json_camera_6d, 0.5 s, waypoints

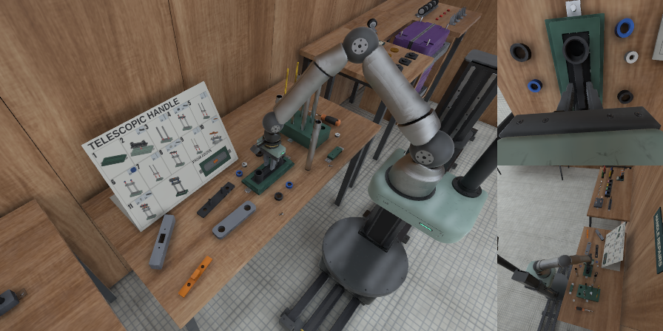R 86 -3 1216, -1 67 74, -72 -51 46, 22. Base. Camera 1633, 0 -67 -74
{"arm": {"position": [0.086, -0.003, 1.216], "rotation": [-0.692, 0.530, -0.490, -0.722, -0.514, 0.464], "gripper": 0.022}, "base": [0.000, 0.000, 0.000]}

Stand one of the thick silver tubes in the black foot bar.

{"arm": {"position": [0.085, -0.020, 1.197], "rotation": [-0.692, 0.530, -0.491, -0.722, -0.513, 0.465], "gripper": 0.022}, "base": [0.000, 0.000, 0.000]}
